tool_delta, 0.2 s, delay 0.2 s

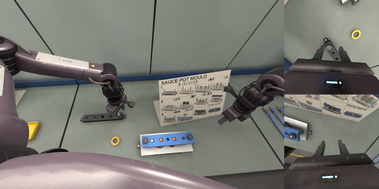R 407 551 243, -1 100 0, 88 1 47, 44. L -126 601 308, 0 100 0, -49 0 -87, 50. Base. Camera 1585, 0 81 58, 100 0 0

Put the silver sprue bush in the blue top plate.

R500499500500500500500 L462491547500500470500 B500500500
